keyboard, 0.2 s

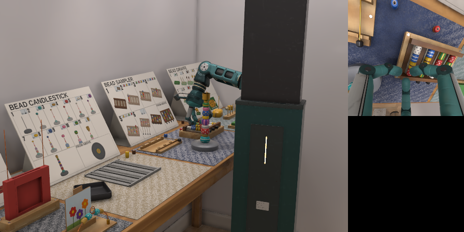R 108 489 1968, 4 98 18, 68 -16 72, 19, tips 0 -18 136, 15 9 136, -15 9 136. Base. Camera 560, 0 23 97, 100 -1 0

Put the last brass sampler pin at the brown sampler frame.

> a39 s21 i2 q4 l4 x1
